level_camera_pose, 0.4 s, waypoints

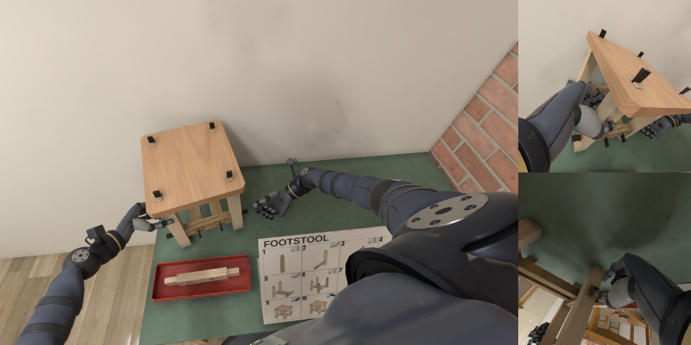R -14 754 428, -94 5 -34, 5 100 2, 10, tips 15 29 124, 15 65 125, 7 44 75, -10 40 66, -22 39 60. L -264 629 338, 85 43 32, 35 1 -94, 30, tips 15 -24 124, 21 -68 126, 4 -69 125, -12 -69 122, -28 -64 109. Base. Head -32 52. Camera 834, 0 79 62, 100 0 0
R497689357406505466505600502010t500500500i500500500m500500500r500500500l500500500 L434657334585543532535501406030t500500500i500500500m500500500r500500500l500500500 B500500500 E500500

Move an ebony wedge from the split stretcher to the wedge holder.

R489688354407506465506600500010t500499501i499500501r500500501l500500501 L434657334585543531535500406015t504465486i499519494m501510496r500506498
